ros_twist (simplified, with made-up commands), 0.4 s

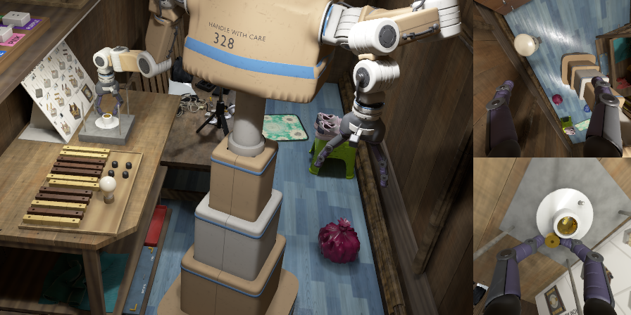R -87 -622 67, 0 0 -100, 82 -57 0, 25, tips 0 -21 145, 0 21 146. L 400 393 467, 0 0 -100, 0 -100 0, 126, tips 0 75 146, 0 -74 147. Base. Camera 1339 476 1113, -77 -29 -57, -40 91 7

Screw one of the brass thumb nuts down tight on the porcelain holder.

right_twist: {linear: {x: 0.000, y: 0.001, z: 0.000}, angular: {x: 0.00, y: 0.02, z: -0.01}}
right_gripper: {position: 0.021}
right_thumb: {thumb_x: 0.000, thumb_y: 0.008, thumb_z: 0.003}
right_index: {index_x: 0.000, index_y: -0.011, index_z: 0.003}
left_twist: {linear: {x: 0.000, y: 0.000, z: 0.000}, angular: {x: 0.00, y: 0.00, z: 0.00}}
left_gripper: {position: 0.126}
left_thumb: {thumb_x: 0.000, thumb_y: 0.000, thumb_z: 0.000}
left_index: {index_x: 0.000, index_y: 0.000, index_z: 0.000}
cmd_vel: {linear: {x: 0.000, y: 0.000}, angular: {z: 0.000}}
